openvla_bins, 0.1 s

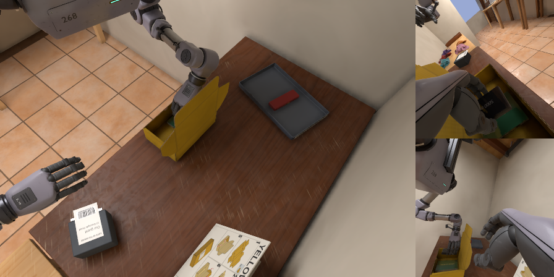R -338 73 653, 37 -25 89, 78 -44 -45, 40, tips 15 19 125, 23 75 126, 5 74 125, -13 74 122, -34 75 109. L -94 -118 1044, -3 47 88, 67 -65 37, 51, tips 15 -13 124, 23 -78 125, 5 -79 125, -14 -81 122, -34 -73 109. Base. Camera 1769, 5 -48 -87

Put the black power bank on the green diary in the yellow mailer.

128 128 128 128 128 128 106 128 128 128 128 128 128 128 128 128 128 128 128 128 128 128 127 129 127 128 128 128 96 128 128 128 128 128 128 128 128 128 128 128 128 128 128 128 128 128 128
